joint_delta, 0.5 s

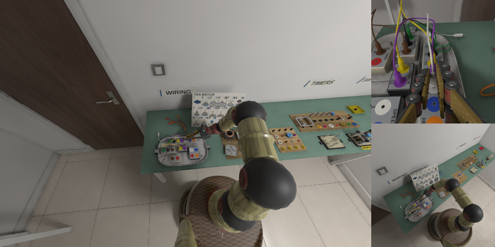R joints 10 15 71 73 67 69 22, 486 165 75, -5 88 -47, 100 6 1, 10. Torso joints 274. Base. Camera 48 189 934, 56 -2 -83, -3 -100 0

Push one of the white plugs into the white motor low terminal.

R498524502484503493493491 B500500500
